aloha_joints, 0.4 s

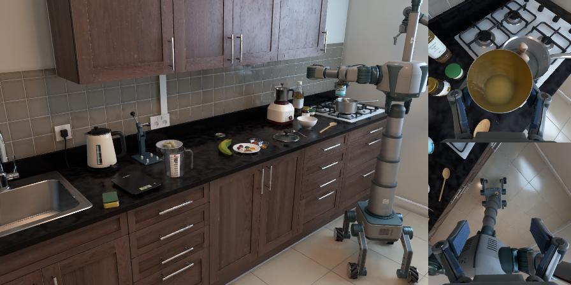R joints 135 27 -86 86 -49 115 -110, 367 -108 1524, 0 0 -100, 0 -100 0, 96. L joints 84 58 -89 123 -140 71 -106, 554 234 1185, 74 1 -67, 1 -100 0, 73. Torso joints 537. Base. Camera -2404 953 1747, 94 9 -34, 9 -100 0
[1.470, 1.005, -1.549, 2.145, -2.446, 1.248, -1.848, 0.76, 2.358, 0.479, -1.495, 1.502, -0.849, 2.005, -1.925, 1.00, 0.537, 0.000, 0.000, 0.000]

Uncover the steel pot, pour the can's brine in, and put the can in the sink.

[1.469, 1.014, -1.547, 2.154, -2.448, 1.246, -1.846, 0.67, 2.363, 0.476, -1.494, 1.507, -0.844, 2.003, -1.917, 1.00, 0.537, -0.007, 0.007, 0.000]
